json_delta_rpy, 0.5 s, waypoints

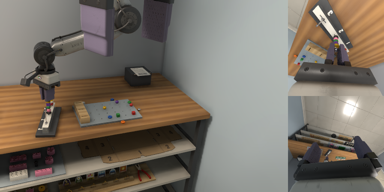R 632 -125 528, 0 0 -100, 0 -100 0, 94. L -9 158 117, 0 0 -100, -100 -6 0, 13. Base. Camera 855 -385 610, -54 73 -43, 78 62 8

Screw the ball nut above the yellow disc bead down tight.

{"right": {"position": {"x": 0.0, "y": -0.2, "z": 0.1}}, "left": {"position": {"x": 0.0, "y": 0.2, "z": 0.1}, "rotation": {"roll": 0.1, "pitch": 0.3, "yaw": -38.2}, "grip": 0.00}, "base": {"forward": 0.0, "left": -0.1, "turn_left": 0.0}}
